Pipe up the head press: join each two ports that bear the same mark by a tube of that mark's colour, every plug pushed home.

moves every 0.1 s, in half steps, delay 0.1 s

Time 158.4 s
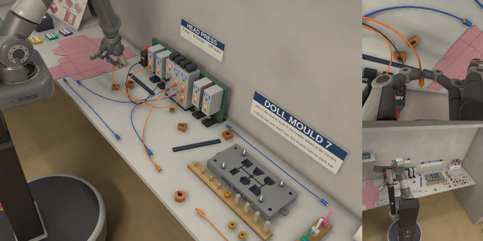C541 R435745632500596528416485553000t500486658i530616664m500508660r470612666e412592569

R584510416504534502500t500508496m500488493
R587514422502534501500i500501499m500487492r500499501
R590526456500526500500t500509495i500499501m500486491r500495504
R596538495500518500500i500497502m500485491r500494504e542544514
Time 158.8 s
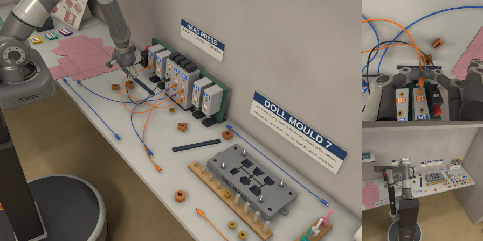C541 R454748614506596529433482572000t500487658i530616665m500508660r470613666e423596558

R584542527500510500500i500497502m500485490r500492505e535552535
R569534542t500510494m500484490e526550541
R549520538i500497502m500483489r500496503e514536534
R533506529t500511494i500497502m500482489r500498501e505522524
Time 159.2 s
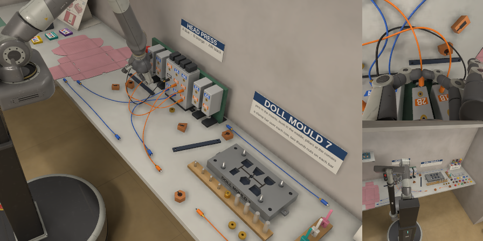C541 R471756620507596529438482576000t500487658i530612667m500508660r470605671e429606566

R517500516t500511493m500482488
Ri500496502m500482489r500498501
Ri500495503r500495502
Ri500494503r500494503
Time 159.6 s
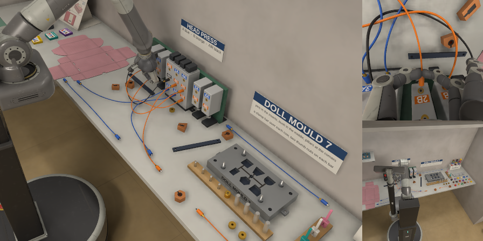C541 R474756623508596528438482576000t500487658i530608670m500508661r470603672e429607567

Ri500508494r500509495
Ri500519486r500520487
Rr500520487
Ri500514489r500518486
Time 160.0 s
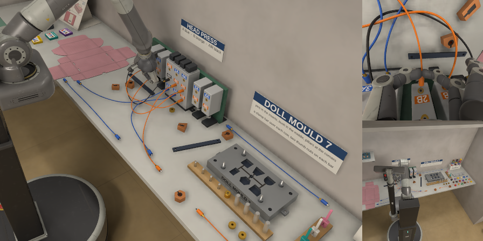C541 R474756623508596529438482576000t500487658i530618663m500508661r470612667e429607567

hold
hold
hold
hold
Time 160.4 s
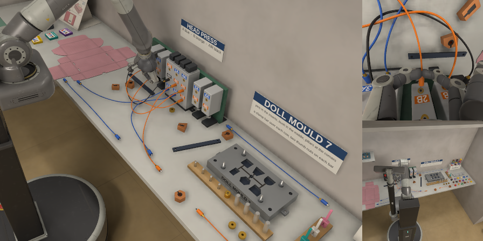C541 R474756623508596529438482576000t500487658i530626656m500508661r470626656e429607567

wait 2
R510502507
R519504512501498498500
R517502512
R511500509
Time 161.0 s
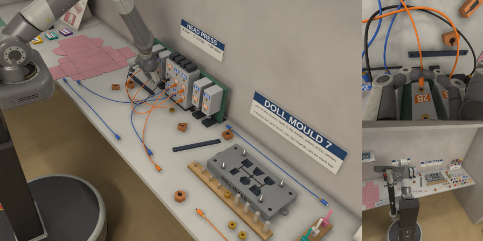C541 R477757625508595529437483576000t500487658i530626656m500508661r470626656e430609568

R507498505
R507498505
R505494504
R503490503
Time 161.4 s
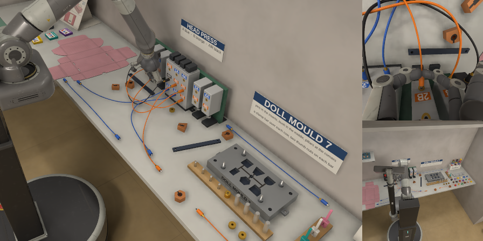C541 R478757626508595529437483576000t500487658i530626656m500508661r470626656e430609569

R504486502
R504484502
R504482500
R506482502
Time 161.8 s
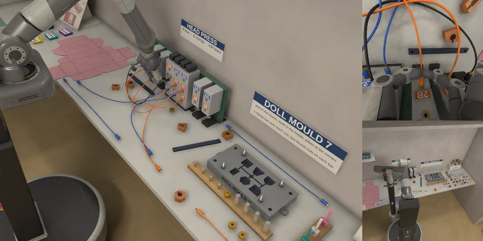C541 R478755625508595529437482576000t500487659i530626656m500508661r470626656e429608568

R506480502
R507482503
R510486507
R513490510
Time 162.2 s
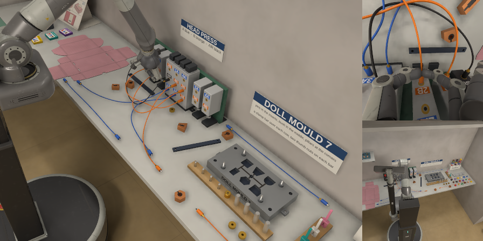C541 R478753625508596528437482576000t500486659i530626655m500508662r470626656e428607568

R517492512
R518492514
R520492515
R522492516
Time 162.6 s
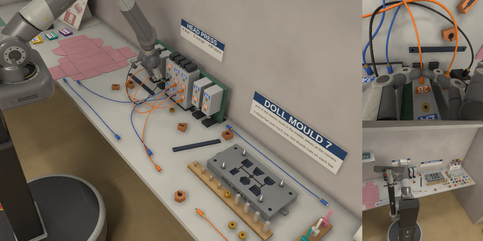C541 R478753625507596528437482576000t500486659i530626655m500508662r470626656e428607568

R523490516
R522492516
R522492516r500501499
hold
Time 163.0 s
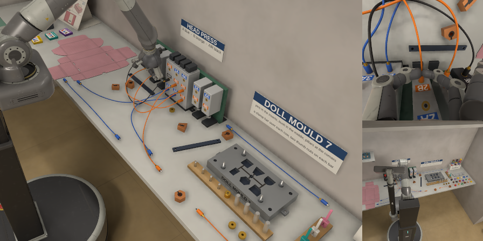C541 R479752626507596528437482576000t500486659i530626655m500508662r470626656e428608569

Rr500502498
hold
R520492515
R510494507r500500501
R502496501
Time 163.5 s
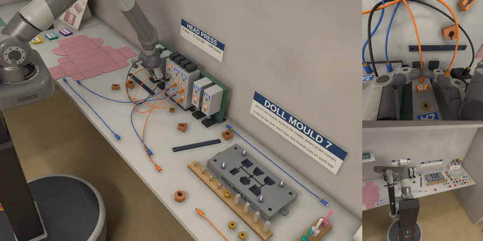C541 R479752626508596528437482576000t500486659i530626655m500508662r470627654e428607569

R499496497
Rr500498502
hold
Rr500501499
Rr500505495
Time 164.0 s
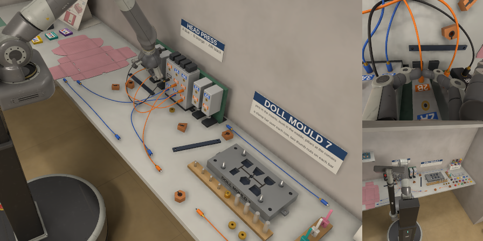C541 R479752626508595529437483576000t500486659i530626655m500508662r470626656e428607568

hold
Rt500500499i500498501m500502498r500498501
Rt500491499m500514498
Rt500489498i500499501m500516497r500496504
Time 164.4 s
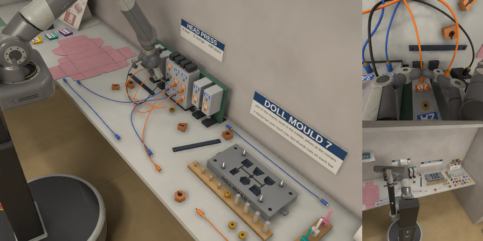C541 R479752626508595529437483576000t500486659i530625657m500509661r470627655e428607568

R498500499
Rt500496500m500504500
Rm500499501
Rm500497501
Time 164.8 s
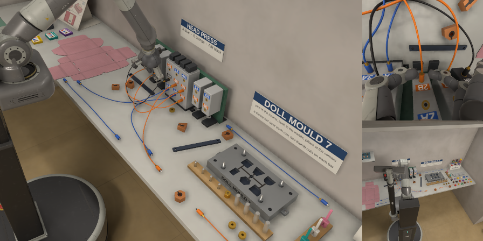C541 R479752626508595529437483576023t500477657i530625657m500523659r470625657e428606568

hold
R498498499t500501500
R497492497
R496486494
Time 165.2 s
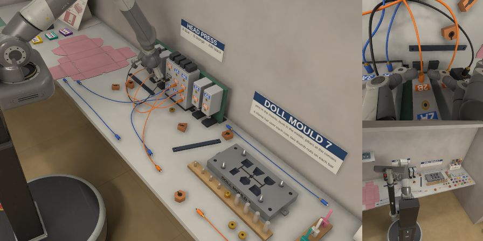C541 R479751625508595529437483576020t500477658i530625657m500520660r470625657e428606567

R490482487
R486480483
R477478477
R468476473500498500500
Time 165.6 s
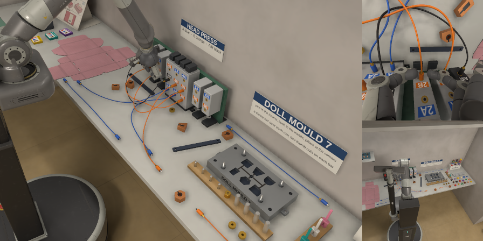C541 R475747622509595529437483576019t500478658i530625657m500520660r470625657e425601564

R457478473500494500500
R447482475499490502500e475468483
R443486480497486501500e475472487
R441488486498482499500e480476485
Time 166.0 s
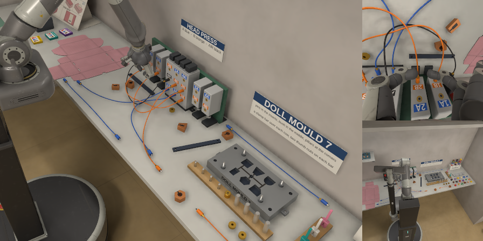C541 R464743616507595529432483571019t500478658i530625657m500520660r470625657e420594559

R437496495498476499500e487484490
R436504508497470501500
R435508516497466501500
R434508518498464499500
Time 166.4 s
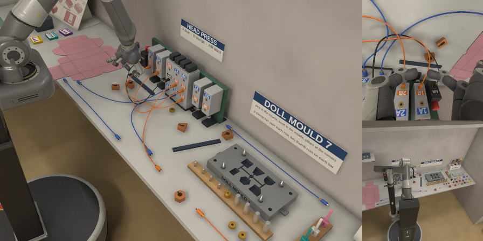C541 R450743617501596529418484555019t500478658i530625657m500520660r470625657e418592558

R432508517498462499500
R431508519498462499500
R430510520498462499500
R429510520498462499500
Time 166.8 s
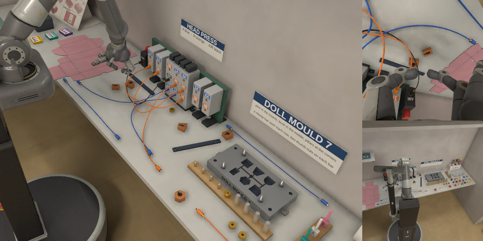C541 R435745621494596526405486529019t500478658i530625657m500520660r470625657e417592561

R431508519498464499500
R431508519499464497500
R429510518499462497500
R431510519498462499500
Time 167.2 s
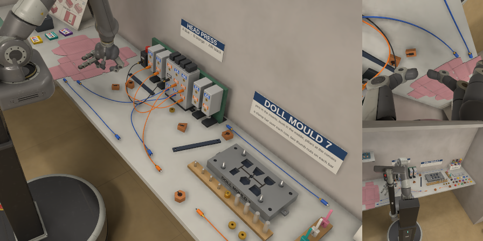C541 R419747625489597523401488501019t500478658i530625657m500520660r470625657e414592566

R431510519498464499500
R429510518499464497500
R429510518501462498500
R431512519501464498500
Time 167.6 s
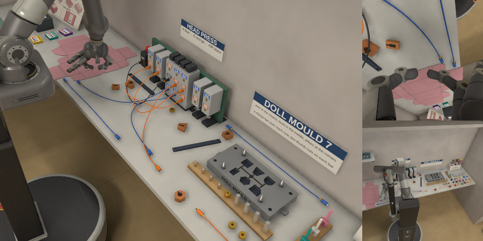C541 R403749629484597518404490472019t500478658i530625657m500520660r470625657e410594573

R436516516499466497500e473510538
R438518513499468497500e473512538
R446518510500474500500e482512532
R456518505500480500500e488512528
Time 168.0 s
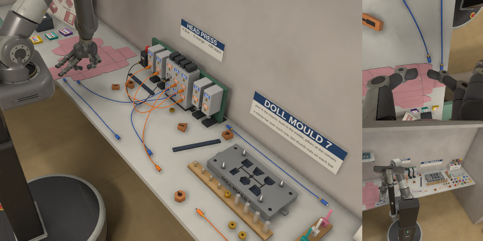C541 R390753632482597514414491450019t500478658i530625657m500520660r470625657e405596581

R466518503501484498500e490514524
R472518503501486498500e491512520
R484510502e497508512
Re500502504
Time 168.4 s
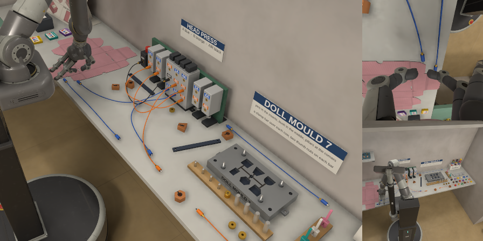C541 R384757633482598512419492442019t500478658i530625657m500520660r470625657e403599585

hold
hold
R500522496499486502500
R500546489499472502500t500502499i500499501m500496498r500499501
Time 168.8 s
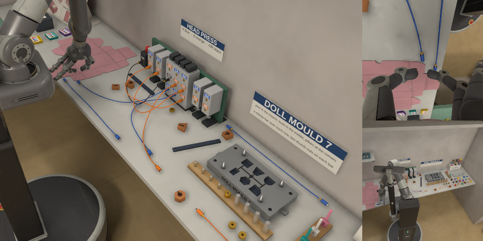C541 R384759632481598511421492439019t500478658i530625657m500520660r470625657e405600586

R505564489501474503500t500499500i500499500m500499500r500499500
R505570489502484501500t500503499i500498501m500495498r500498501e539562525
R503560493t500500501i500501499m500501501r500501499
R502544496500498500500i500505496r500505496
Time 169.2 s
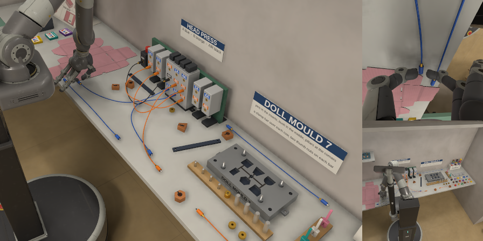C541 R385773630478597509430491429015t500479657i530620661m500517659r470620662e413613592

R501528498i500505496r500505496
R501514498i500503497r500503497
R501506498
Ri500501499r500501499
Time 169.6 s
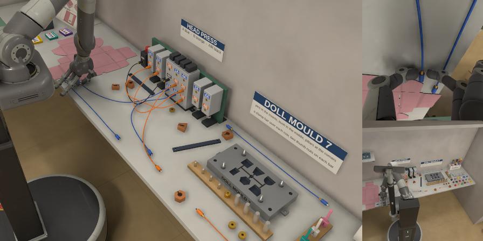C541 R385776630479597509431492428016t500480657i530623659m500519660r470622659e413616594

Ri500503497r500503497
Rt500498502r500504496
Rt500502502i500502498m500496500r500503498
Rt500503501
Rt500503501m500495500
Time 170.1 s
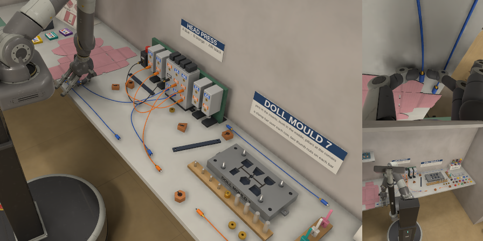C541 R385776631479597509431492428012t500481657i530622660m500517660r470623658e413616594

Rt500503501i500503497m500495500
Rt500503501m500495500
Rm500495500
Rt500501499i500503497m500494497r500499501
